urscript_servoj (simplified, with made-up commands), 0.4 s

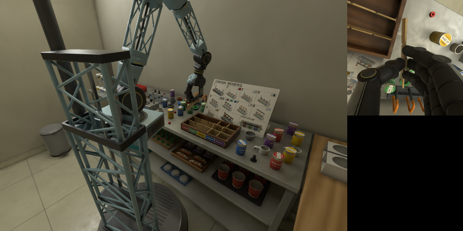R joints 30 18 8 126 10 43 -121, 516 -139 968, -3 19 -98, -3 98 19, 0, tips 0 -11 175, 30 3 176, 0 11 179, -30 4 176. Torso joints 478. Base. Camera -435 -510 1367, 78 43 -46, 47 -88 -3
servoj([0.5200, 0.3061, 0.1465, 2.1914, 0.1777, 0.7555, -2.1157])
rq_move(255)
set_thumb([0.000, -0.011, 0.175])
set_index([0.030, 0.003, 0.176])
set_middle([0.000, 0.011, 0.179])
set_ring([-0.030, 0.004, 0.176])
set_torso([0.478])
set_base([0.000, 0.000, 0.0000])

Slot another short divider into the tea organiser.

servoj([0.6573, 0.2856, 0.0589, 2.2311, 0.2091, 0.7457, -2.1419])
set_thumb([0.000, -0.005, 0.172])
set_index([0.030, 0.002, 0.176])
set_middle([0.000, -0.001, 0.174])
set_base([0.000, 0.000, 0.0003])
